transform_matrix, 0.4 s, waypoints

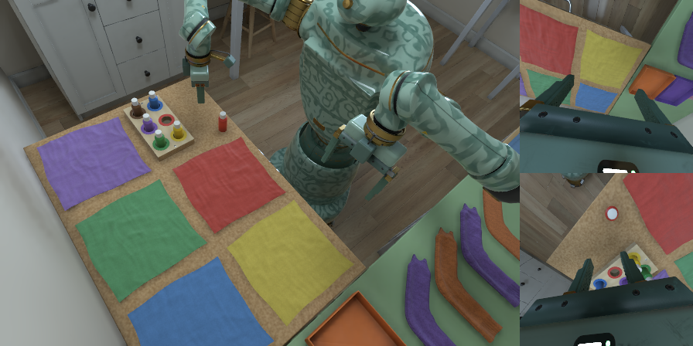R 514 -225 925, 1 0 -100, 53 85 0, 50. L 472 279 1084, 21 2 -98, -8 100 0, 110. Base. Camera 884 391 1636, -40 -35 -85, -77 63 11
right matrix: -0.845 0.534 0.007 0.514 0.534 0.846 -0.004 -0.225 -0.008 0.000 -1.000 0.925; gripper: 0.050
left matrix: -0.974 -0.077 0.212 0.472 -0.075 0.997 0.016 0.279 -0.213 0.000 -0.977 1.084; gripper: 0.110
base: 0.000 0.000 0.000

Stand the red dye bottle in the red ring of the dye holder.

right matrix: -0.862 0.507 0.000 0.472 0.507 0.862 0.005 -0.167 0.002 0.004 -1.000 0.906
